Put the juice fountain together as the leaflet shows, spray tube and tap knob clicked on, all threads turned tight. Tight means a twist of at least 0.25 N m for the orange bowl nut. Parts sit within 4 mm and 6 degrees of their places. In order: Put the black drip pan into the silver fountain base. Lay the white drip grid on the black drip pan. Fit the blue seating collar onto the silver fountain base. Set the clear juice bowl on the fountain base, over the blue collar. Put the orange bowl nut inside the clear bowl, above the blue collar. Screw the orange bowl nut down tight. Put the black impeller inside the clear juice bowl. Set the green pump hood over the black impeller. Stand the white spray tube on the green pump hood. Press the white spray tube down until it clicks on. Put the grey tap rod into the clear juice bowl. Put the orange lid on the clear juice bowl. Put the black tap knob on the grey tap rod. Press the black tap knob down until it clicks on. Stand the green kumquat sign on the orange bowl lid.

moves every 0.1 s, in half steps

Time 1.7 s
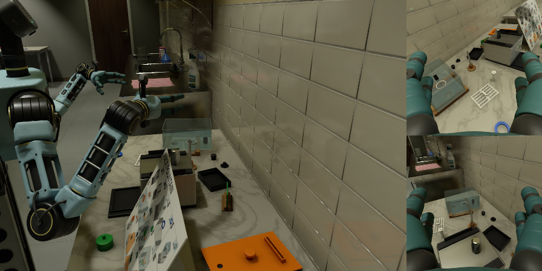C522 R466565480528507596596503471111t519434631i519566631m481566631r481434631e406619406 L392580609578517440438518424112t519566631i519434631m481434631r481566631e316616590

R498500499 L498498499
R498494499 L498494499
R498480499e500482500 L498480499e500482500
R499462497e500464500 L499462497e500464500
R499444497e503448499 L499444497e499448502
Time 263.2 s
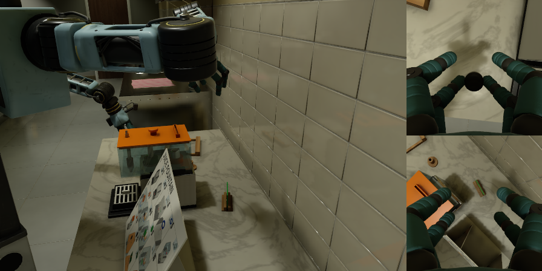C522 R505553480524588540585500448054t519464631i519535631m481536631r481465631e493515382 L423623547539591513531500405042t518529631i519471631m481481633r481519633e330549549

B496483525
B497489516
hold
hold
hold
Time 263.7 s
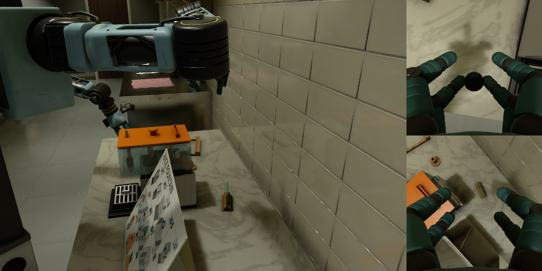C522 R505553482523588541587500451054t519464631i519535631m481536631r481465631e498515383 L420623546538591514535500406042t518529631i519471631m481481633r481519633e327548542

hold
hold
hold
L497484489500502500500
L494468477500504500500
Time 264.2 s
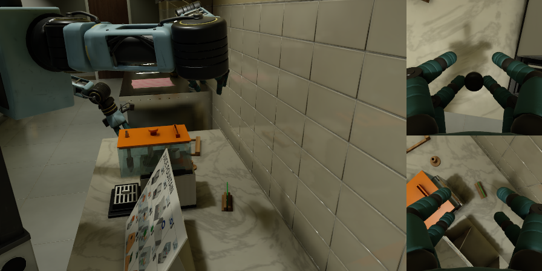C522 R505553482523588541587500451054t519464631i519535631m481536631r481465631e498515383 L420623546538591514535500406042t518529631i519471631m481481633r481519633e327548542

L492442460500510500500
L492420446501514499500
L493402436501520499500
L497392432501526499500
L503388429499530499500
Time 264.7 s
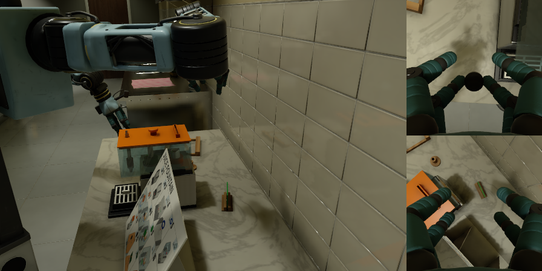C522 R505553482523588541587500451054t519464631i519535631m481536631r481465631e498515383 L420604534541591510522501403042t518529631i519471631m481481633r481519633e323543543

L511388429499532499500
L523396424500532500500
L533408417500532500500
L535432400500532503500
L536454388500530503500
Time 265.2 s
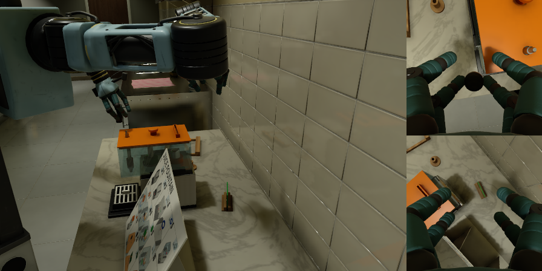C522 R505553482523588541587500451054t519464631i519535631m481536631r481465631e498515383 L425586516541591500500500400042t518529631i519471631m481481633r481519633e331540547

L534472381500528503500
L533482388500524500500
L526490410500518500500
L518494434
L510496462500506500500
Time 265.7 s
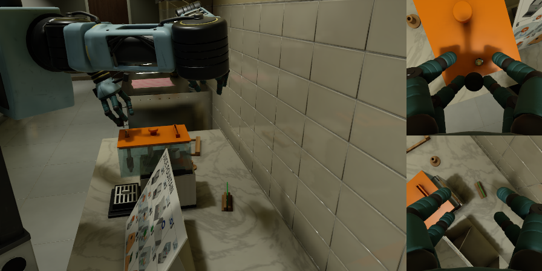C522 R505553482523588541587500451054t519464631i519535631m481536631r481465631e498515383 L431583496540591495486501401042t518529631i519471631m481481633r481519633e349545546

hold
hold
hold
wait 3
L496500501
hold
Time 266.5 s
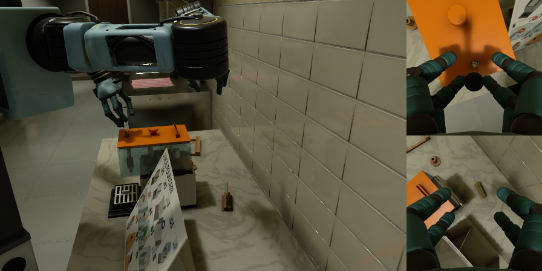C522 R505553482523588541587500451054t519464631i519535631m481536631r481465631e498515383 L432582495540591495485501401042t518529631i519471631m481481633r481519633e351545545

hold
hold
L511504497499500499500
L523512494
L527520493
L521528496
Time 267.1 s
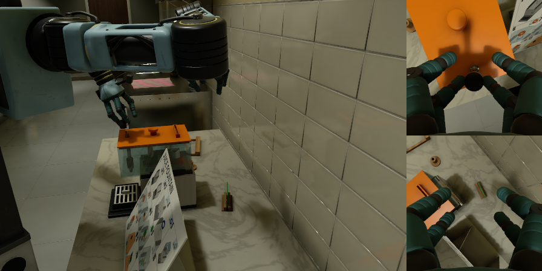C522 R505553482523588541587500451054t519464631i519535631m481536631r481465631e498515383 L435584495540591494485500401042t518529631i519471631m481481633r481519633e353546545

L511528497
L504526499
hold
L496508499
hold
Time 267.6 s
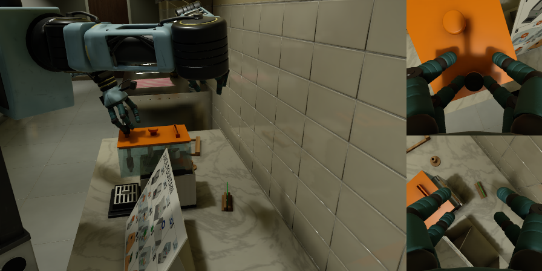C522 R505553482523588541587500451054t519464631i519535631m481536631r481465631e498515383 L437589494541591494485500401042t518529631i519471631m481481633r481519633e354548544

hold
hold
Lt500492500i500508500m500493500r500507500
Lt500480500i500511501m500486500r500513500
Lt500480500i500511501
Lt500485499i500512500m500488499r500513499
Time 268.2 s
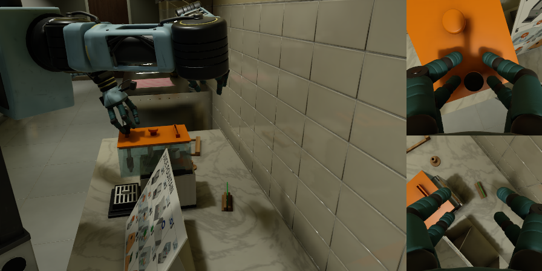C522 R505553482523588541587500451054t519464631i519535631m481536631r481465631e498515383 L437589495540591494485500401018t518513632i519479632m481471633r481528633e354548543

Li500513499m500497499r500504499
Li500511498m500501498r500500498
Lm500503499r500497499
Li500504499
hold
hold
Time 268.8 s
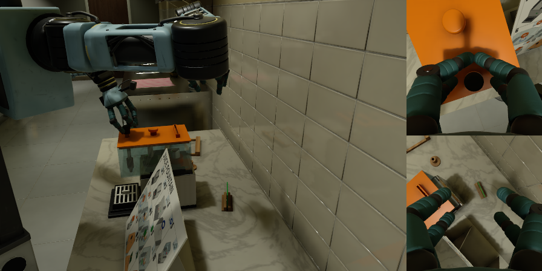C522 R505553482523588541587500451054t519464631i519535631m481536631r481465631e498515383 L437589494541591494485500401000t518507631i519492630m481469632r481531632e354548543

L493490501
L484484501497500500500
L467484504
L452490506
L452500506500500500500
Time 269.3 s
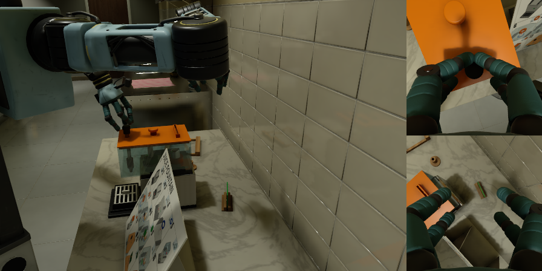C522 R505553482523588541587500451054t519464631i519535631m481536631r481465631e498515383 L432587495541591493485499401000t518507631i519492630m481469632r481530632e350547545

L462510504
L477516503
L490520501
L497522500
L497524500
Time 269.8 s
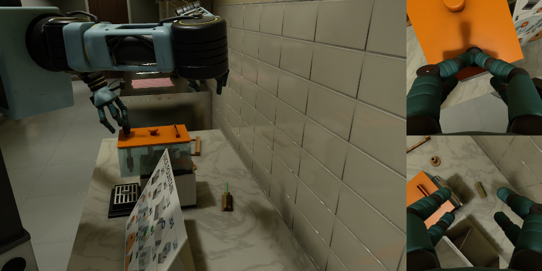C522 R505553482523588541587500451054t519464631i519535631m481536631r481465631e498515383 L428589496541591493485500401000t519507630i519493630m481469632r481530632e345547545

L497528500i500503499
L496530501i500503500
L499530501t499501502
L500526503i500503502
L500510503t498502503i500504502
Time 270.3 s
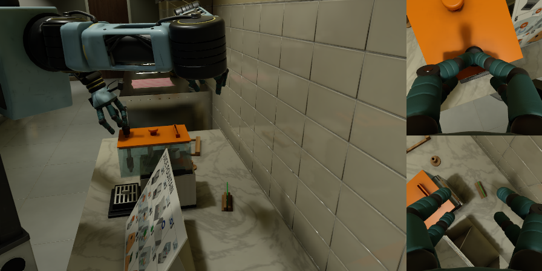C522 R504553481523588541587500451054t519464631i519535631m481536631r481465631e498515383 L428589495543590493485500401000t519506630i519494630m481469632r481530632e343547545

L500494503t498502503
L501484501
L501478501t500499499i500499499
L499478499t501498496i500499498
L499484496t501498497
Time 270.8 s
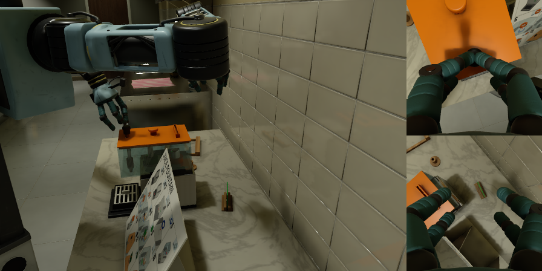C522 R505553482523588541587500451054t519464631i519535631m481536631r481465631e498515383 L428586496541591493485499401000t518507630i519493631m481469632r481530632e345546545

L508492494t500499499
L524498496
L540502494
L544506493
L535512493
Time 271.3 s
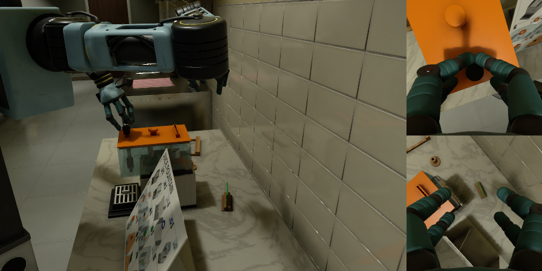C522 R505553482523588541587500451054t519464631i519535631m481536631r481465631e498515383 L435587495540591493485499401000t518507630i519493630m481469632r481530632e351547545

L520518494
L506516497
L499510499
hold
hold
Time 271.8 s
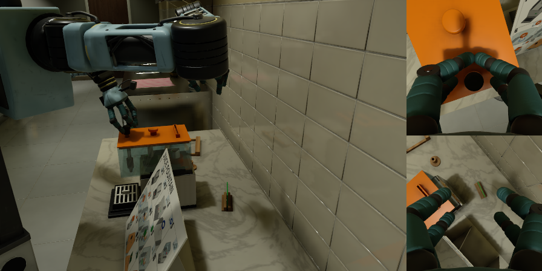C522 R505553482523588541587500451054t519464631i519535631m481536631r481465631e498515383 L437589494540591493485499401000t518507630i519493630m481469632r481530632e354548544

hold
Lt500507501i500490501m500508500r500492500
Lt500521501i500489501m500514500r500486500
Lt500521500i500489500m500514499r500486499
Lt500515500i500488500m500514499r500486499
